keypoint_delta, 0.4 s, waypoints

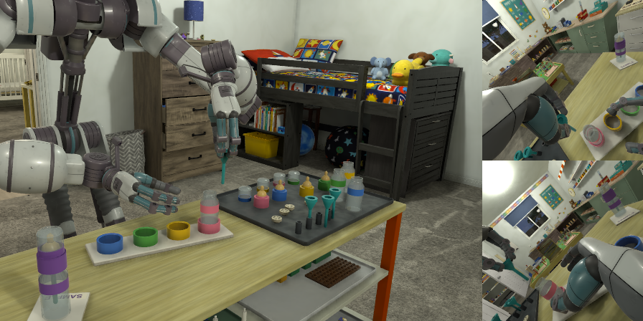R -164 405 1073, 97 24 9, 9 0 -100, 72, tips 21 12 153, 30 104 155, 6 104 154. L -39 271 1076, 0 100 0, -33 0 94, 23, tips 22 -35 153, 30 -76 154, 6 -81 154. Base. Camera 509, 1 27 96, 100 -4 0

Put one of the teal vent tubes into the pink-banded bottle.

R500500500500500505501500496t500500500i500500500m500500500 L468507500505499487495499516t500479493i499513496m500508497 B500500500
